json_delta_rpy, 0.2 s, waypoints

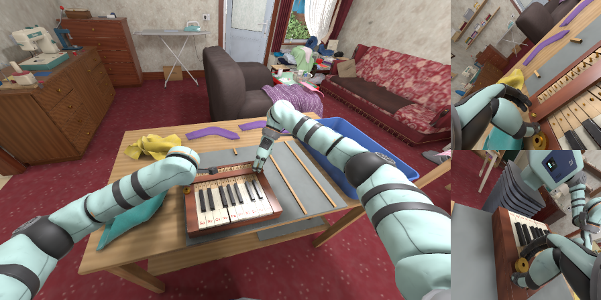R 534 -246 90, 1 1 -100, -66 75 0, 31, tips 13 17 104, 20 61 105, 6 61 105. L 525 24 90, 0 -1 -100, -98 -19 0, 31, tips 13 -17 104, 20 -61 105, 6 -61 105. Base. Head -12 33. Camera 174 -20 547, 70 -17 -69, -20 -98 4

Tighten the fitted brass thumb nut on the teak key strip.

{"right": {"position": {"x": 0.6, "y": 0.3, "z": 1.0}, "rotation": {"roll": -0.4, "pitch": 0.2, "yaw": 5.5}, "thumb": {"thumb_x": -0.1, "thumb_y": -0.2, "thumb_z": 0.0}, "index": {"index_x": 0.0, "index_y": 0.5, "index_z": 0.0}}, "left": {"position": {"x": 0.4, "y": -1.3, "z": 0.1}, "rotation": {"roll": 1.0, "pitch": -0.2, "yaw": 5.0}, "grip": 0.39, "thumb": {"thumb_x": 0.1, "thumb_y": 0.2, "thumb_z": 0.0}, "index": {"index_x": 0.0, "index_y": -0.1, "index_z": 0.0}, "middle": {"middle_x": 0.0, "middle_y": 0.3, "middle_z": -0.1}}, "head": {"pan": 0.1, "tilt": 0.0}}
